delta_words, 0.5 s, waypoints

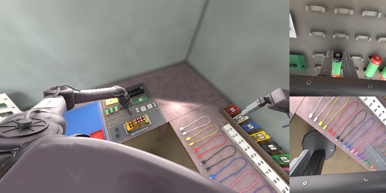R 429 352 156, 0 100 0, 94 0 -34, 110. L -159 782 436, -11 97 23, -91 -1 -41, 17. Base. Head 20 54. Camera 1608, 0 82 58, 100 0 0

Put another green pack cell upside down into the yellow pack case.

R right 0 L right 2 up 32 near 4 tipnear 1 ccw 2 tipright 3 close 7 B500500500
